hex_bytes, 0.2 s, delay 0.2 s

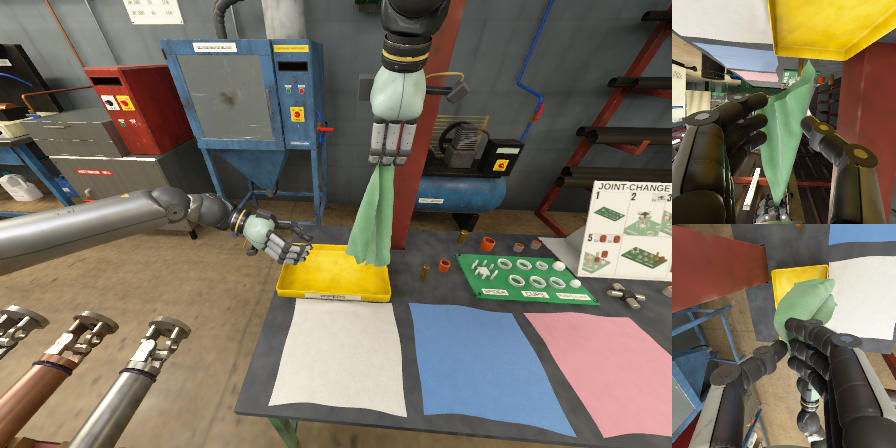R 92 152 414, 1 96 29, -7 29 -95, 0, tips 0 -5 142, 23 10 147, 0 11 146, -23 10 147. L -79 386 418, 91 42 -6, 7 -1 100, 34, tips 0 27 145, 23 -25 146, 0 -25 146, -23 -25 147. Base. Head 6 37. Camera 562, 0 61 79, 100 0 0

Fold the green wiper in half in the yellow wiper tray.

800800800800800800FFF800800800800800800800800800800800800800800800800800800BB4800800800800800800800800800800800800800800800800800
